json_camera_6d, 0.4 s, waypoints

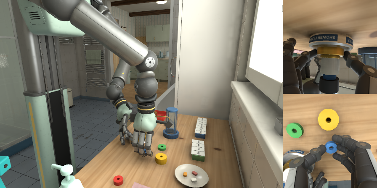R 17 199 618, 1 97 25, -37 24 -90, 21, tips 0 -17 143, 23 13 144, 0 22 147, -23 12 144. L -10 168 735, 53 75 -40, 74 -18 65, 52, tips 0 37 144, 23 -78 145, 0 -33 146, -23 -78 145. Base. Camera 385, 0 -97 -25
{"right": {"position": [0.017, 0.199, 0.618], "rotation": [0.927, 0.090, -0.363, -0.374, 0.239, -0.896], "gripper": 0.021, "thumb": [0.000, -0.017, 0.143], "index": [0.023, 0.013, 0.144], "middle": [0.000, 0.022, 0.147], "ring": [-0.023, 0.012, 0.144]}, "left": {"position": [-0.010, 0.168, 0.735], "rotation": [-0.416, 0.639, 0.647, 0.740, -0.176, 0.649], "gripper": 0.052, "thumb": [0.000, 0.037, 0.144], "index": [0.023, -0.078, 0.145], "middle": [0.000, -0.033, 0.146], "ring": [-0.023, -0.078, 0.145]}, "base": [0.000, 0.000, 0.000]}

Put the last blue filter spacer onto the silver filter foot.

{"right": {"position": [0.014, 0.118, 0.605], "rotation": [0.927, 0.092, -0.364, -0.375, 0.239, -0.896], "gripper": 0.006, "thumb": [0.000, -0.011, 0.141], "index": [0.023, 0.014, 0.144], "middle": [0.000, 0.010, 0.143], "ring": [-0.023, 0.012, 0.144]}, "left": {"position": [-0.011, 0.171, 0.736], "rotation": [-0.416, 0.635, 0.651, 0.742, -0.177, 0.647], "gripper": 0.037, "thumb": [0.000, 0.005, 0.134], "index": [0.023, -0.078, 0.145], "middle": [0.000, 0.012, 0.127], "ring": [-0.023, -0.078, 0.145]}, "base": [0.000, 0.000, 0.000]}
